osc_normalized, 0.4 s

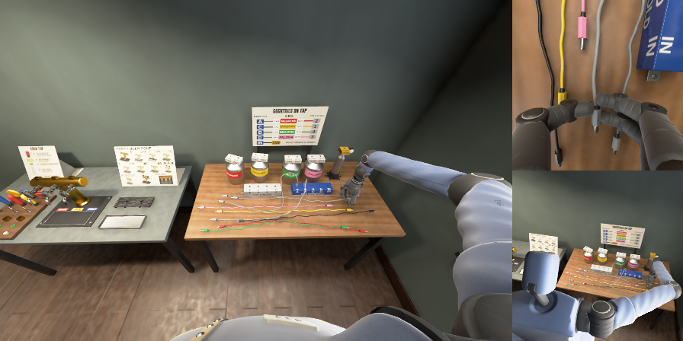R 777 -662 33, 0 0 -100, 100 -6 0, 4, tips 0 -17 158, 15 6 160, -15 15 160. Base. Camera 140 -17 971, 71 -5 -70, -8 -100 -1

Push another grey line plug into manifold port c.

[0.006, 0.012, 0.198, 0.088, -0.147, -0.125, 1.00, 0.000, 0.000, 0.000, 0.000, 0.000, 0.000, 0.000, 0.000, 0.000, 0.000, 0.000, -0.001]
